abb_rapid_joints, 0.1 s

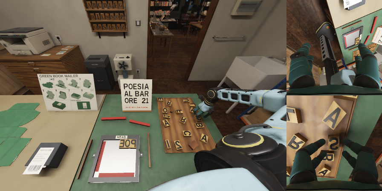R joints 32 98 -69 89 99 -54 96, 314 -583 60, 0 0 -100, -27 -96 0, 42, tips 19 -29 131, 19 29 131, -19 29 131, -19 -29 131. L joints 94 119 -71 117 -57 109 -36, 245 432 350, 0 -39 -92, 72 -64 27, 112, tips 19 66 131, 19 -66 131, -19 -66 131, -19 66 131. Torso joints 800. Base. Camera 125 -35 654, 65 -30 -70, -42 -91 0
T_ROB_R: MoveAbsJ [32.3,97.9,-68.5,89.1,98.8,-54.3,95.6], vmax, fine, tool0;
T_ROB_R: g_MoveTo 41.6;
T_ROB_R: Set_thumb [18.6,-28.8,130.8];
T_ROB_R: Set_index [18.6,29.0,131.2];
T_ROB_R: Set_middle [-18.6,29.1,131.0];
T_ROB_R: Set_ring [-18.6,-28.6,131.1];
T_ROB_L: MoveAbsJ [94.5,118.6,-71.3,117.1,-56.8,109.5,-35.7], vmax, fine, tool0;
T_ROB_L: g_MoveTo 111.7;
T_ROB_L: Set_thumb [18.6,66.1,131.0];
T_ROB_L: Set_index [18.6,-66.1,131.0];
T_ROB_L: Set_middle [-18.6,-66.1,131.0];
T_ROB_L: Set_ring [-18.6,66.1,131.0];
Set_torso [800.2];
Set_base [0.0,0.0,0.0];

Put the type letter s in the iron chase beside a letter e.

T_ROB_R: MoveAbsJ [32.1,97.3,-68.7,88.6,98.6,-54.0,95.3], vmax, fine, tool0;
T_ROB_R: g_MoveTo 41.3;
T_ROB_R: Set_thumb [18.6,-29.4,130.8];
T_ROB_R: Set_index [18.6,28.9,131.2];
T_ROB_R: Set_middle [-18.6,29.3,130.9];
T_ROB_R: Set_ring [-18.6,-28.4,131.0];
